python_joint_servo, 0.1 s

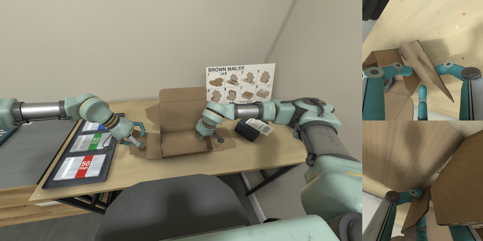R joints 81 43 -95 119 -149 94 140, 492 -175 14, 32 1 -95, -4 100 0, 2, tips 0 -10 143, 0 4 143, -13 3 146. L joints 103 47 -115 115 -91 56 136, 446 131 72, 1 -44 -90, -3 90 -45, 46, tips 0 32 133, 26 -15 133, -26 -15 133. Torso joints 300. Base. Camera 103 -11 537, 69 -9 -72, -13 -99 0
right.servo_j([1.413, 0.742, -1.662, 2.080, -2.593, 1.649, 2.442])
right.gripper.move(0.002)
right.move_thumb(0.000, -0.010, 0.143)
right.move_index(0.000, 0.004, 0.143)
right.move_middle(-0.013, 0.003, 0.146)
left.servo_j([1.792, 0.820, -2.014, 2.009, -1.583, 0.975, 2.377])
left.gripper.move(0.046)
left.move_thumb(0.000, 0.032, 0.133)
left.move_index(0.026, -0.015, 0.133)
left.move_middle(-0.026, -0.015, 0.133)
torso.move(0.300)
base.move(0.000, 0.000, 0.000)

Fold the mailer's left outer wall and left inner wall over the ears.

right.servo_j([1.389, 0.736, -1.665, 2.065, -2.590, 1.630, 2.444])
right.gripper.move(0.000)
right.move_thumb(0.000, 0.005, 0.135)
right.move_index(-0.006, -0.006, 0.137)
right.move_middle(-0.010, -0.003, 0.144)
left.servo_j([1.804, 0.803, -2.013, 2.009, -1.589, 0.989, 2.394])
left.gripper.move(0.045)
left.move_thumb(0.000, 0.031, 0.132)
left.move_index(0.025, -0.015, 0.133)
base.move(0.000, 0.000, -0.001)
